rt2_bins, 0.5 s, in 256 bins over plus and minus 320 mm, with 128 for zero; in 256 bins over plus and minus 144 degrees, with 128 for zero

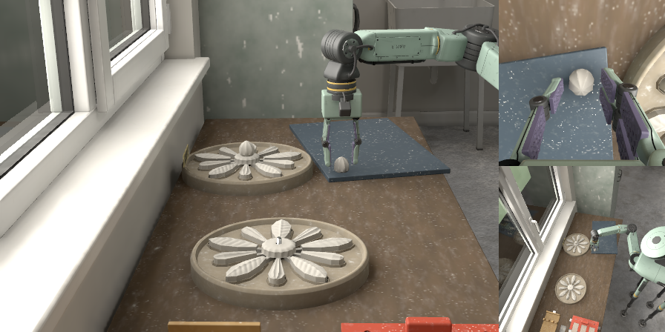R 673 -59 48, 0 0 -100, 94 33 0, 47. Base. Camera 268 1576 582, 34 -89 -31, -94 -35 -3

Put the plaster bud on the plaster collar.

0 128 128 123 128 128 128 155 128 128 128
